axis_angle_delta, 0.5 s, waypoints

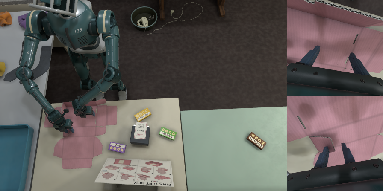R 616 -72 50, 24 12 -96, -6 99 11, 36. L 497 33 40, 1 0 -100, -8 100 0, 84. Base. Camera 917 528 1512, -36 -7 -93, -4 100 -5

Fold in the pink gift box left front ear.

right position: -7.0 -0.9 -1.1; rotation: -0.44 0.90 0.03 9.7; gripper: 7.6
left position: -7.2 5.2 6.2; rotation: -0.84 -0.55 0.01 6.1; gripper: 1.7
base: 0.0 0.0 0.0
